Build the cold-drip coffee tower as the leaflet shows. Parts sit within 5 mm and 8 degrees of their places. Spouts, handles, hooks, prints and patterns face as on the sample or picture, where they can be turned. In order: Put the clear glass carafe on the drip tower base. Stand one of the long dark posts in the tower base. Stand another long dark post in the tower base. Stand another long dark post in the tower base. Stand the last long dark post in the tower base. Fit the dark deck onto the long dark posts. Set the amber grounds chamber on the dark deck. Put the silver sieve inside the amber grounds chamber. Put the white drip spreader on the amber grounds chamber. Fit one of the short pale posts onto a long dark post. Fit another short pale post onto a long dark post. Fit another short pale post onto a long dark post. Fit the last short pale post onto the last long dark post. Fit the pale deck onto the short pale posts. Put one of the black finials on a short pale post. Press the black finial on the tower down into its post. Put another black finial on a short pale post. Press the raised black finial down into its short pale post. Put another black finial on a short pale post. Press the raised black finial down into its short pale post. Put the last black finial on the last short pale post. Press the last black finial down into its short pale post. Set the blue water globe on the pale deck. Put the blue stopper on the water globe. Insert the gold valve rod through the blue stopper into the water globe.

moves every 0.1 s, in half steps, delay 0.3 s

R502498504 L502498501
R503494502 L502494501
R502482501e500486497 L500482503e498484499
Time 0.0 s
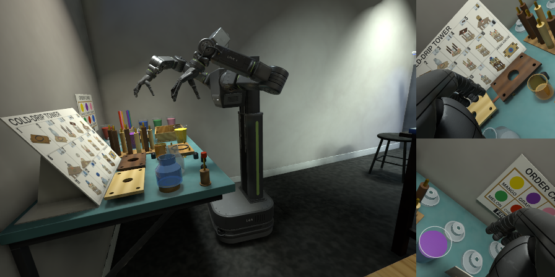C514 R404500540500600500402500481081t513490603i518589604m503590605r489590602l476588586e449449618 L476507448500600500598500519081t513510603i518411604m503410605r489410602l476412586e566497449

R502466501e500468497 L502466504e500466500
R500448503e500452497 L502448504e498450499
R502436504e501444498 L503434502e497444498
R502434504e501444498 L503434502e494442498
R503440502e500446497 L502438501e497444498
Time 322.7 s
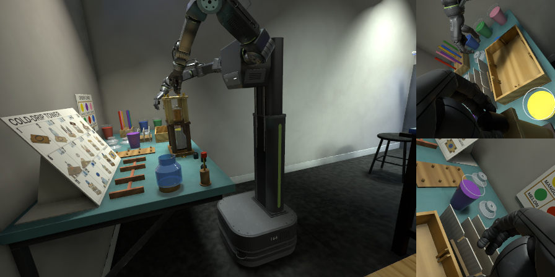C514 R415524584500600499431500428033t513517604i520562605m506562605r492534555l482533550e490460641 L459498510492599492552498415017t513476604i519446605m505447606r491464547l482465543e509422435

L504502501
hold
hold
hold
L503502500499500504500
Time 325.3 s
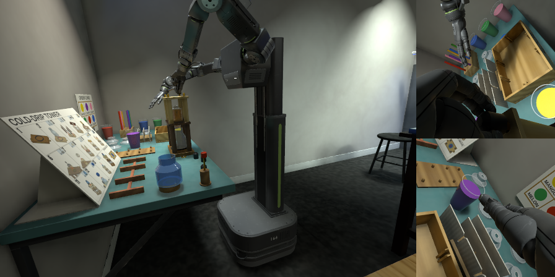C514 R415524584500600499431500428024t552584564i522616586m504625590r486617587l466595579e490459641 L460498511479597489552502415017t512475604i519445605m505447606r491464547l482465543e509420436

Ri500501498 Lt500501500i500499500m500499500
Lt500501500i499498500m500499500
Lt500502500i499498500m500498500
Ri500501499 Lt500502500i500498500m500498500
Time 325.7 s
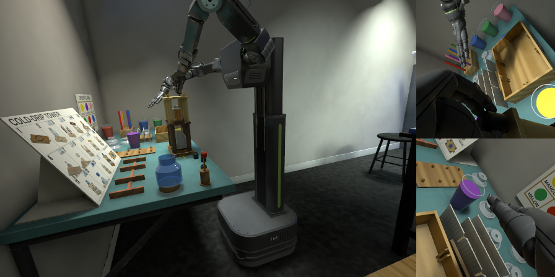C514 R415524583500600499431500428025t547587562i522621581m504629586r485622582l467603572e490459641 L460499511479597489552502415018t512476604i520445605m506447606r491464547l482465543e509420436

Rl500500501 Lt500505500i500495500m500493500r500501501l500500501
Lt500508500i500492500m500490499
Ri501502498 Li500494500r500501505l500501503
Lm500496500r500501504l501502505
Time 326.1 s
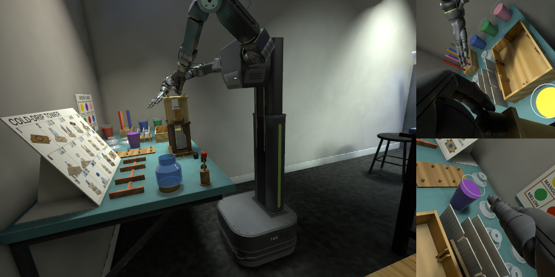C514 R415524583500600499431500428024t547588562i522620583m504629586r485622582l467603571e490459641 L460499511479597489552502415023t512479604i519442605m506444606r491464547l482465543e509420436

Lm500499500
Rl500500499 Lr500500504l500500503
R504496498 L504496498r500500504l500500501
R507482490 L504482498l500500501
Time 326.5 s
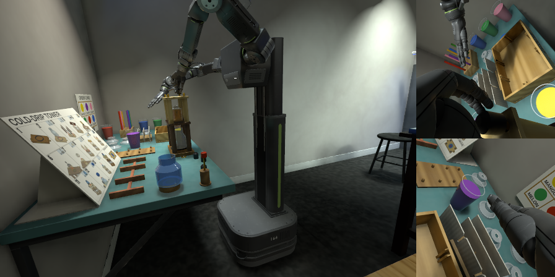C514 R415524584500600499431500428025t547588562i523621581m504629586r485622582l467603572e490459641 L460499511479597489552502415038t512486604i519436605m506435605r491466551l482467547e509420436

R514468481498498503500 L505462494501500498500l500500501
R532460451494492505500 L512440474502500497500
R550460420487486508500l500500501 L521430448504500495500l501500501
R565460394483482510500 L534444415505500494500
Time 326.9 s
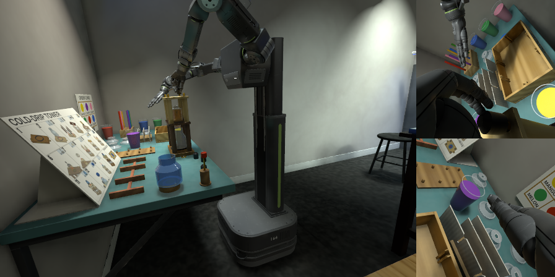C514 R415523583500600499431500428025t547588562i523621581m504629586r485622582l467603571e490459641 L460498511479597489552502415038t512486604i519436605m506435605r491466555l482467549e509420436

R573462380482480511500 L543468390503502492500
R576464375482480511500 L548490373503502492500
R578464373480478510500 L550502367503502492500e602568394
R579464374480478510500l500500499e470484480 L552506367503500492500e609576404
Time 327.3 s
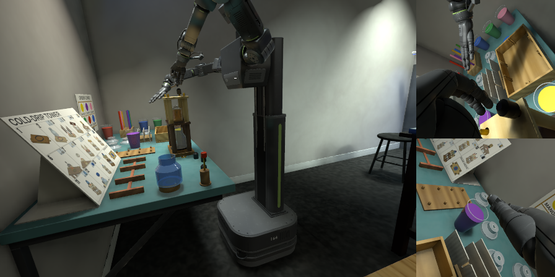C514 R422517571496600493436492423025t547588562i523621581m504629586r485622582l467603572e491459642 L463488502481598491552502415038t512486604i519436605m506435605r491466555l482467550e518416429

R579464374480478510500 L554510368503500492500e615584414
R579464374480478510500 L553522370503500492500e612602424
R579466374480478510500 L550538373503500492500
R578466373480478510500 L543566390502500491500
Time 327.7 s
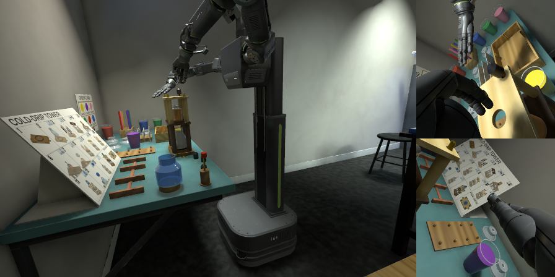C514 R435510548490598481448479417025t547588562i523621581m504629586r485622582l467603572e487457639 L471488479485599493552502415038t512486604i519436605m506435605r491466555l482467550e539429408

R578466373479478512500 L533594412502500491500e559588472
R578466376479478512500 L522620444502500491500e525572484
R577468378477480510500l500500501 L513634470502500491500e501566488
R571488386478480509500 L507638488500500493500
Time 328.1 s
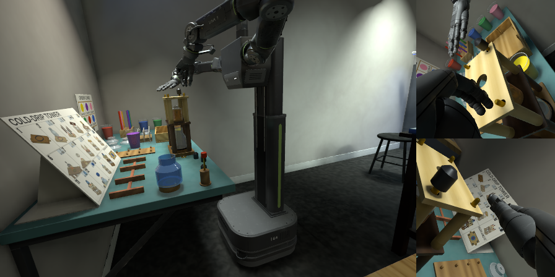C514 R446505529488595471458469415025t547588562i523621581m504629586r485622582l467603571e481456634 L478495462488599495552502415038t512486604i519436605m506435605r491466555l482467550e552442401

R563512400481482508500 L505640496502500494500
R544532431 L504640501502500494500e463550500
R526542462 L503642500502500494500
R514534485l500500499 L503642502502500494500
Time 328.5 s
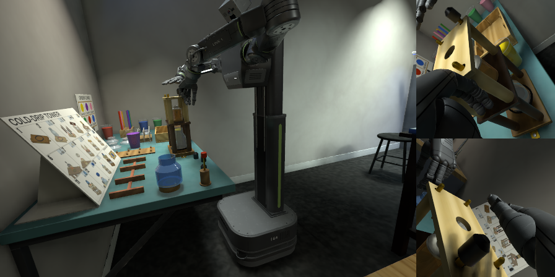C514 R457502510486591460470458415025t547588562i523621581m504629586r485622582l467603572e470459623 L479516456493600497552501415038t512486604i519436605m506435605r491466555l482467550e554453399

L503640502504500495500
L503634502502500497500
L502626501502500497500e448550516
L502602501
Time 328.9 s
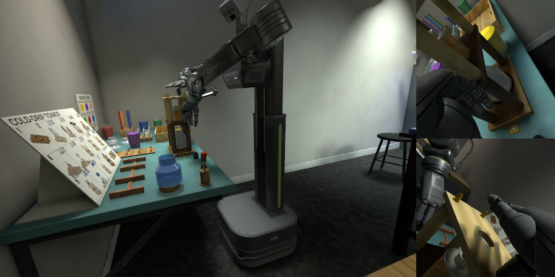C514 R461507502486589456474454415025t547588562i523621581m504629586r485622582l467603572e465468616 L480539456497600498552500414038t512486604i519436605m506435605r491466555l482467550e547461399

L502574501501500498500
Rl500500501 L503544500
hold
hold
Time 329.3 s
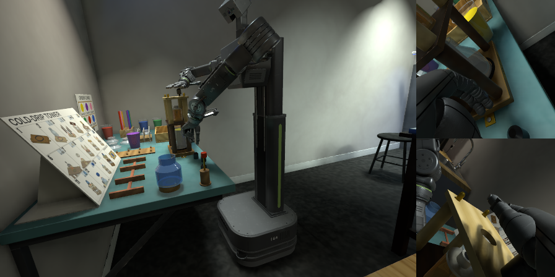C514 R461508502486589456474454415025t547588562i523621581m504629586r485622582l467603571e465469616 L480558457499600500552501414038t512486604i519436605m506435605r491466555l482467550e539469401

hold
hold
hold
Rl500500499
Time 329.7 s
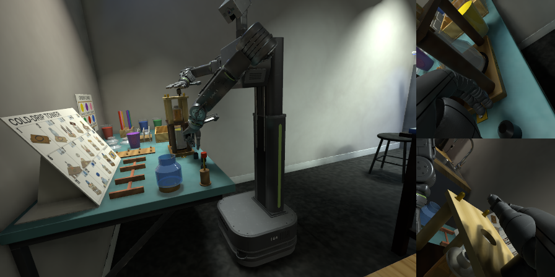C514 R461508502486589456474454415025t547588562i523621581m504629586r485622582l467603572e465469616 L480562456500600501552501414038t512486604i519436605m506435605r491466555l482467550e538472402

L500498503
L501498506
hold
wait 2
L502498501
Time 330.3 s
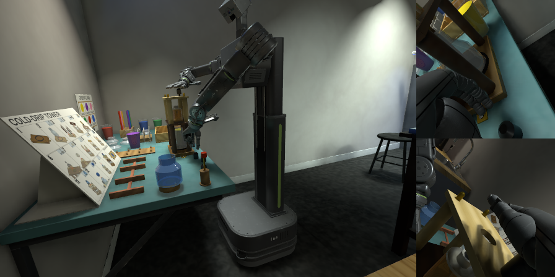C514 R461508502486589456474454415025t547588562i523621581m504629586r485622582l467603571e465469616 L480562457500600501552501414038t512486604i519436605m506435605r491466555l482467550e537472402

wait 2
R502506501
R502512501
R502516501
R502516501
R502512501
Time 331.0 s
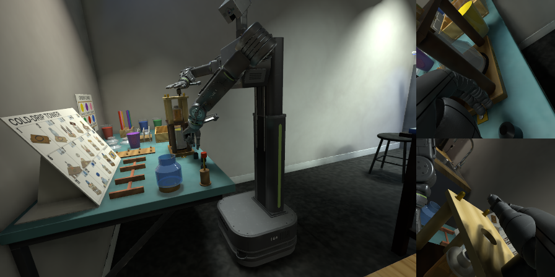C514 R461509502486589456474454415025t547588562i523621581m504629586r485622582l467603571e465469616 L480562457500600501552501414038t512486604i519436605m506435605r491466555l482467550e537472402

hold
hold
hold
R502508501
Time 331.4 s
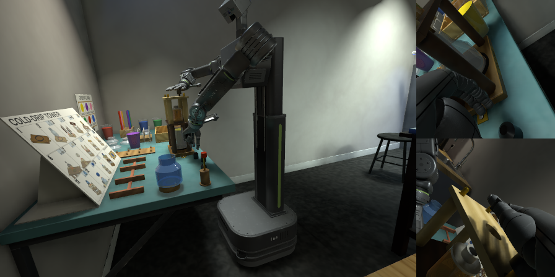C514 R461511502486589456474454415025t547588562i523621581m504629586r485622582l467603571e465471616 L480562457500600501552501414038t512486604i519436605m506435605r491466555l482467550e537472402

R502512501
R502516501
R502518501
R500518500
hold
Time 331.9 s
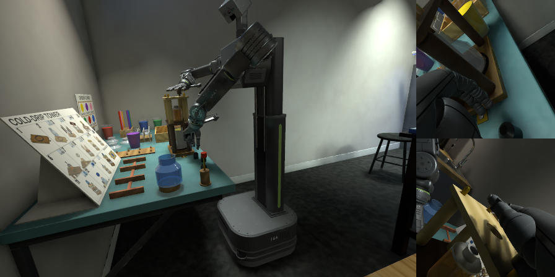C514 R462511502486589456474454415025t547588562i523621581m504629586r485622582l467603571e465471615 L480562457500600501552501414038t512486604i519436605m506435605r491466555l482467550e537472402

hold
hold
R499516502496500499500
R499520502
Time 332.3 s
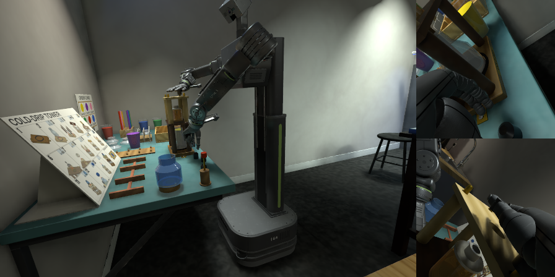C514 R462512502486589457475455415025t547588562i523621581m504629586r485622582l467603571e465472615 L480562457500600501552501414038t512486604i519436605m506435605r491466555l482467550e537472402

R497522500
R496524502
hold
hold
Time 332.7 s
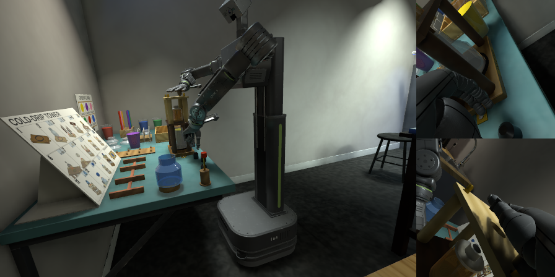C514 R462512502485589457475455414025t547588562i523621581m504629586r485622582l467603571e465472615 L480562457500600501552501414038t512486604i519436605m506435605r491466555l482467550e537472402

hold
hold
R497520500
R497524500
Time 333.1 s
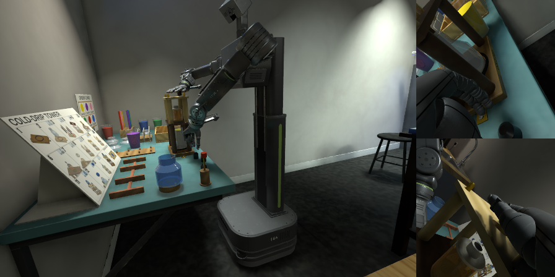C514 R461513503485589457475455414025t547588562i523621581m504629586r485622582l467603571e465472615 L480562457500600501552501414038t512486604i519436605m506435605r491466555l482467550e537472402

R497528500
R498530499
R498528499
hold
hold
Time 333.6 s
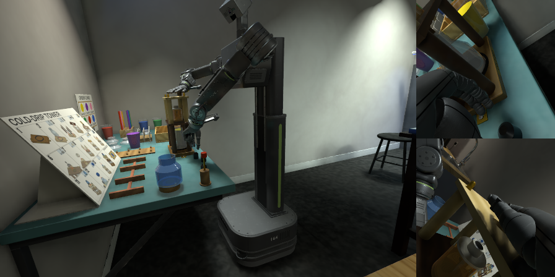C514 R461514503485589457475455414025t547588562i523621581m504629586r485622582l467603571e465473615 L480562457500600501552501414038t512486604i519436605m506435605r491466555l482467550e537472402

hold
hold
R498504499 L498512499498500499500
R496484499e501490506 L497526498
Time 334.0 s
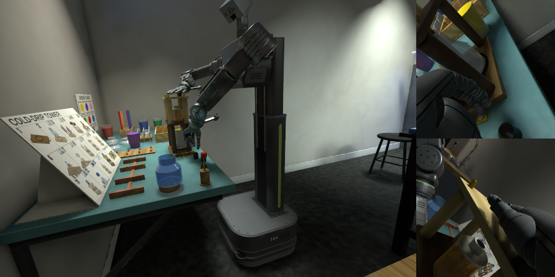C514 R462515503485589457475455414025t547588562i523621581m504629586r485622582l467603571e465473615 L480562457499600500552501414038t512486604i519436605m506435605r491466555l482467550e537472402

R488454506494504498500e502466514 L497540498
R478428519494508498500 L498546499
R458432546496516499500 L502542501
R434454571497526500500 L503536502
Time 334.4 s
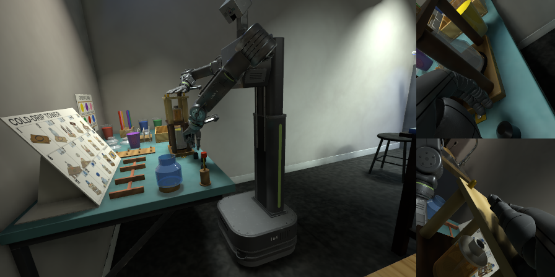C514 R461514503485589457475455414025t547588562i523621581m504629586r485622582l467603571e465473615 L480564457500600500552500414038t512486604i519436605m506435605r491466555l482467550e536473403

R413478590500532500500
R400490600500536500500
R396496602500538500500 L502504501
R396496602500538500500
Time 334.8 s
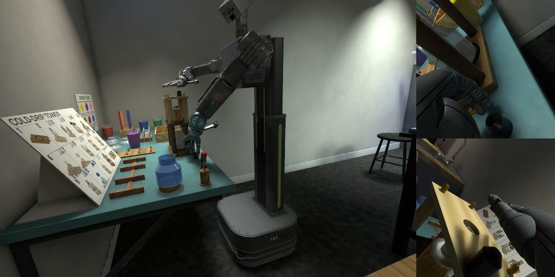C514 R455505508483588457468453418025t547588562i523621581m504629586r485622582l467603571e468466621 L479571456500600500552500414038t512486604i519436605m506435605r491466555l482467550e535478404

R401496598500536500500
R408496593500534500500
R425498576499528502500
R445498556500522503500
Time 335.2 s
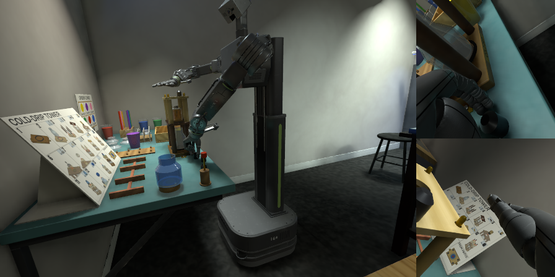C514 R438504524475588461452453426025t547588562i523621581m504629586r485622582l467603571e477464631 L479572457500600500552500414038t512486604i519436605m506435605r491466555l482467550e534479404

R468500533502514501500
R485500516
hold
hold
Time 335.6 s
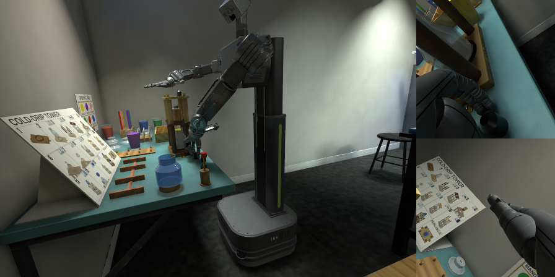C514 R425503537469588465441453435025t547588562i523621581m504629586r485622582l467603571e482464636 L479572457500600500552500414038t512486604i519436605m506435605r491466555l482467550e535479404

R502498501
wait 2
Lt501497500i501502500m500503500
Lt501495500i501505500m500505500
hold
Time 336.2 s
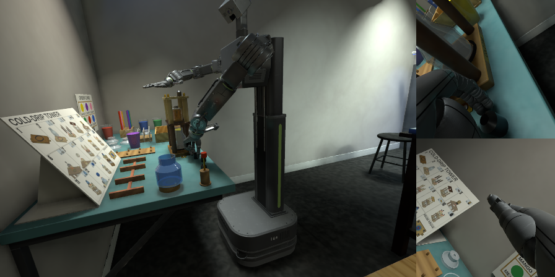C514 R422503539468588467439453436025t547588562i523621581m504629586r485622582l467603571e483464636 L479572457500600500552500414038t512486604i519436605m506435605r491466555l482467550e535479404

Lt500495500i500505500m500505500
Lt500496500i500505500m500505500
Lt500496500i500505500m500505500
Lt500496500i500505500m500505500
Lt500496500i500505500m500505500
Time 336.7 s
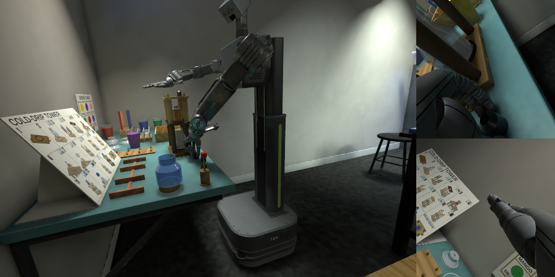C514 R422503539467588467439453436025t547588562i523621581m504629586r485622582l467603571e483464636 L479572457500600500552500414028t513481605i520441605m506440605r491466555l482467550e535479404

Lt499500500i500501500m500505500
Lt500497499i499502499m500501499
Lt501489497i499505498m499503498r500500499l500500499
Lt502482495i499507498m499505497r500500497l500500498
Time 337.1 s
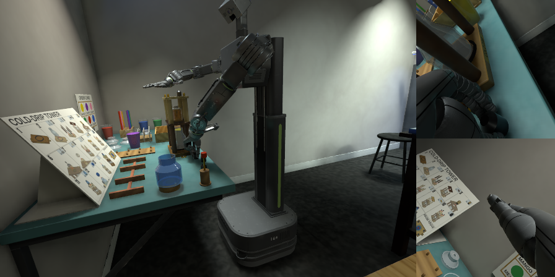C514 R422503539467588467439453436025t547588562i523621581m504629586r485622582l467603571e483464636 L479572457500600500552500414019t513478605i521446606m506447606r491466555l482467550e535479404

L500496500t501486496i499506498
L502482501i499507498l501500498
L502460501m500506498r500500498l501500498
L502426501r500500498e512454487
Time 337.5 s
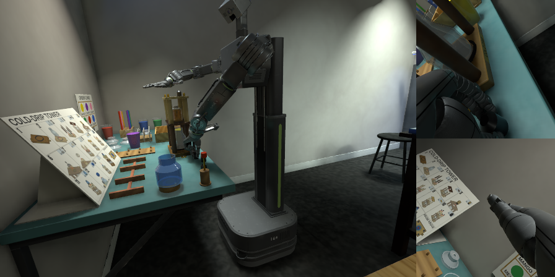C514 R422503539467588467439453436025t547588562i523621581m504629586r485622582l467603571e483464636 L479572456500600500552500414017t513476604i520446605m505447605r491466554l482467548e535479404

Re497494498 L502396501t501487497r500500498l500500498e530442480
L502372501t501486496i498508498m500507497r500500498l500500498e543446480
L502360501t501484495i498509497r500500498
L502354501t501483495m500508497r500499498l500499498
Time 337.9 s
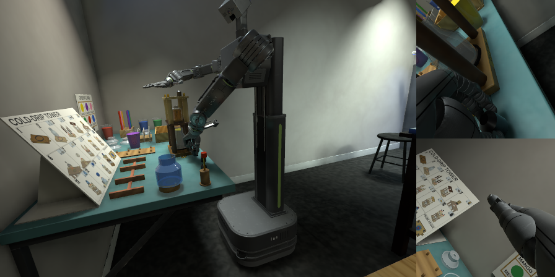C514 R422503539468588467439453436025t547588562i523621581m504629586r485622582l467603571e483464636 L479565456500600500552500414017t513476604i520446605m505447605r492466551l483467546e537473402

L503352500r500499498
L502352501
L502352501r500499499l500499499e536454495
L502350501e530454497
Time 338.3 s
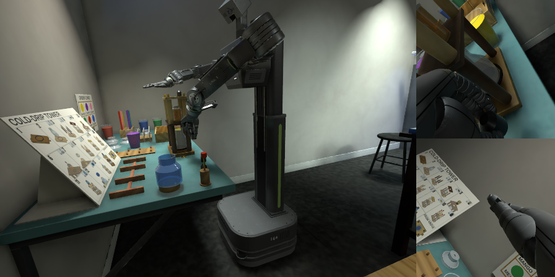C514 R423503539468588466439453436025t547588562i523621581m504629586r485622582l467603571e483463636 L479546456500600500552500415016t513476604i520447605m505447605r492466549l482467544e543466400

L502350504
L496352512501502498500
L486358522r500499499
L465378546
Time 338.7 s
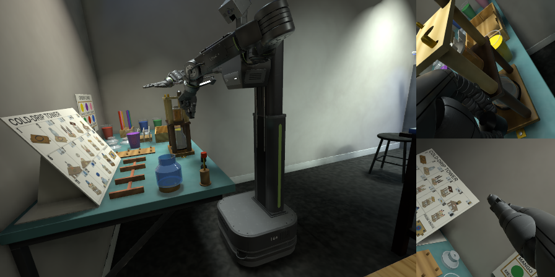C514 R422503539468588467439453436025t547588562i523621581m504629586r485622582l467603571e483463636 L479522456500600499552500415016t513476604i520447605m505447605r492465548l482465543e550459398

L446404572e414442525
L426438595
L417466608
L412486614
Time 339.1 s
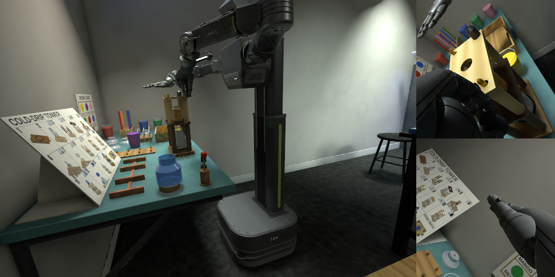C514 R423503539467588467439453436025t547588562i523621581m504629586r485622582l467603571e483463636 L476498461500600500551500414016t513476604i520447605m505447605r492464547l482465543e546450400

L412496617e369470574
L411498618e376474582
L412500617e384476591
L413500612t500483495
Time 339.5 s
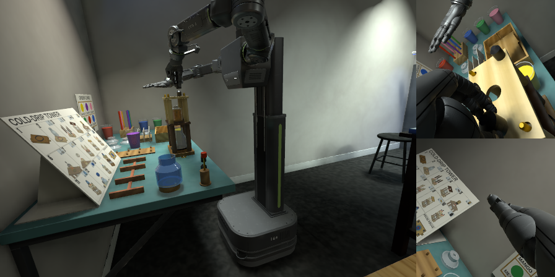C514 R422503539467588467439453436025t547588562i523621581m504629586r485622582l467603571e483463636 L462492477501600499551499414016t513476604i520447605m505447605r492464547l482465543e525443409

L419502604
L438508583
L457514558
L477512530
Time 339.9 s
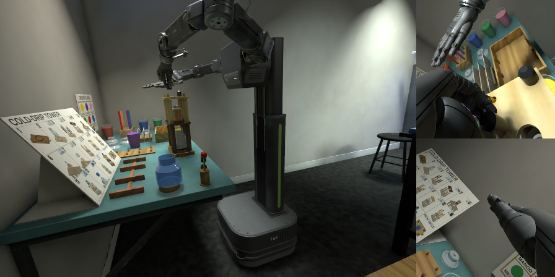C514 R422503539467588467439453436025t547588562i523621581m504629586r485622582l467603571e483463636 L448492495501600499551499414016t512476604i520447605m505447605r492464547l482465543e507440424

hold
hold
hold
L503500500
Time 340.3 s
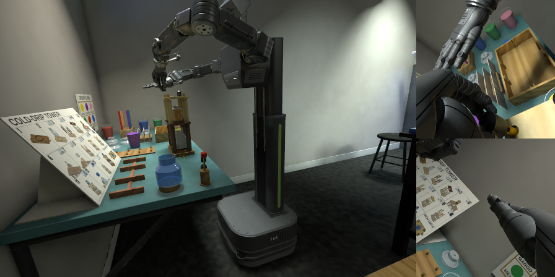C514 R422503540468588466439453436025t547588562i523621581m504629586r485622582l467603571e483463636 L441493505501600500551499414016t512476604i520447605m505447605r492464547l482465543e502441430

hold
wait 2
L504500498
L504500495
hold
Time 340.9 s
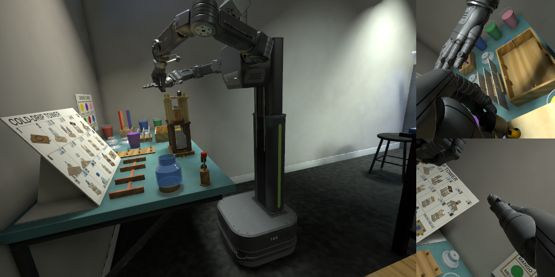C514 R422503539468588466439453436025t547588562i523621581m504629586r485622582l467603571e483463636 L440494505500600500551500414016t512476604i520447605m505447605r492464547l482465543e501441431

hold
L504498498
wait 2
L510506497500500503500
L518514496502500504500
L518518496502500504500t502483494m500509496
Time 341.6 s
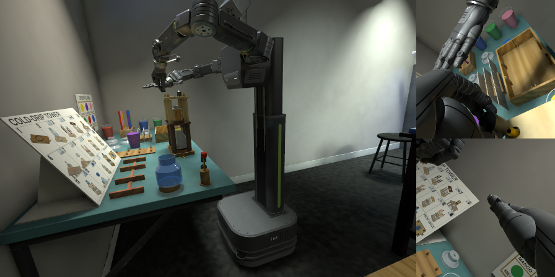C514 R422503539468588466439453436025t547588562i523621581m504629586r485622582l467603571e483463636 L440494505500600500551500414016t512476604i520447605m505447605r492464547l482465543e501442430

L512518497
L507516498
L504514498
L503510500
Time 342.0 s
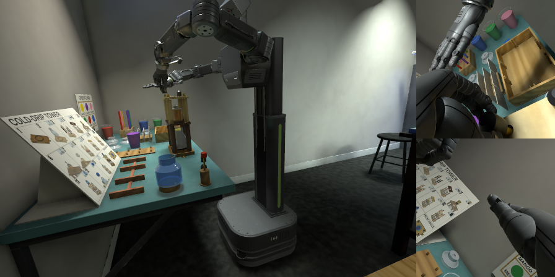C514 R422503539468588466439453436025t547588562i523621581m504629586r485622582l467603571e483463636 L442496505499600501551501414016t512476604i520447605m505447605r492464547l482465543e502442429

hold
hold
hold
Lt502487496i499506498m500506497
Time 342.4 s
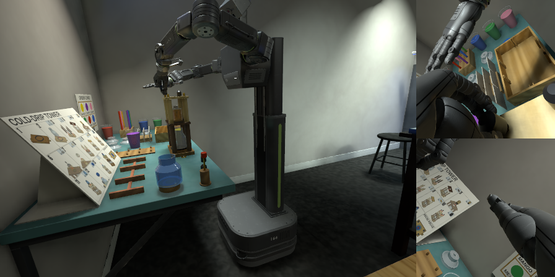C514 R422503539467588466439453436025t547588562i523621581m504629586r485622582l467603571e483463636 L442498505498600501551502414016t512476604i520447605m505447605r492464547l482465543e502443428

Lt501496499i500502499m500502499
Lt500501500i500499500m500499500
Lt500501500i500499500m500499500
Lt500502500i500498500m500498500
Lt500502500i500498500m500498500
Lt500505500i500494500m500493500r500501501l500500501
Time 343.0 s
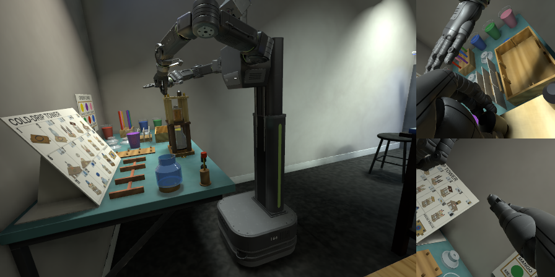C514 R422503539468588466439453436025t547588562i523621581m504629586r485622582l467603571e483463636 L442498505498600501551502414018t512477604i520446605m505447605r492464547l482465543e502443428

Lt500508500i500491500m500491500
Lt500506500r500502505l500502504
Lr500501504l500501503
Ll501501505
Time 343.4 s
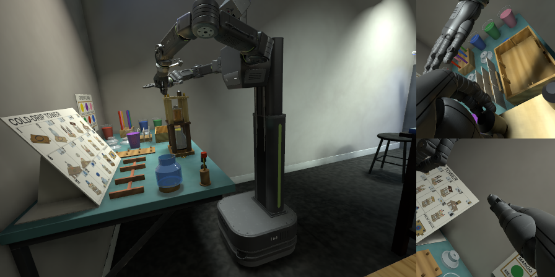C514 R422503539468588466439453436025t547588562i523621581m504629586r485622582l467603571e483463636 L442499505498600501551501414024t512480604i520443605m505443605r492464547l482465543e502443428

Lr500500502
L504496498l501501503
L504482498r500500502l500500501
R505498496 L504460498l500500501e507480500
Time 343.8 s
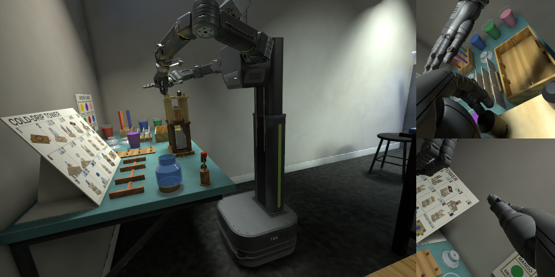C514 R422503539468588466439453436025t547588562i523621581m504629586r485622582l467603571e483463636 L442498505498600501551501414037t512486604i520436605m505436605r492466552l482466547e502443428

R510498483500494500500 L510430490r500500502l500500501e516466495
R521498466500488500500 L520410477
R534498438500478500500 L540418450
R546498412500470500500 L562444424
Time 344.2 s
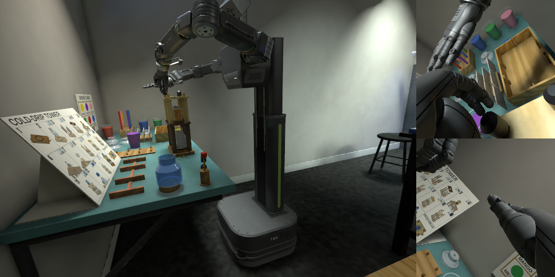C514 R422503539468588466439453436025t547588562i523621581m504629586r485622582l467603571e483463636 L442496504498600501551501414038t512486604i520436605m505436605r492466554l482467549e503442428

R557498390500462500500 L576482402e584506421
R563498380499458502500 L585516394e595520416
R564496375499456502500 L587536390
R565498376500456500500e435478414 L588546393500500497500
